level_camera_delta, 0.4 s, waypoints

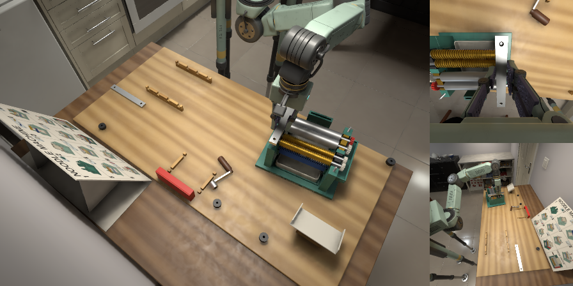R 163 620 473, 0 100 0, -87 0 49, 21. Base. Camera 795, -3 83 55, 100 3 0

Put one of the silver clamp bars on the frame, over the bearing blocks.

R500510500500500500479 B501500500
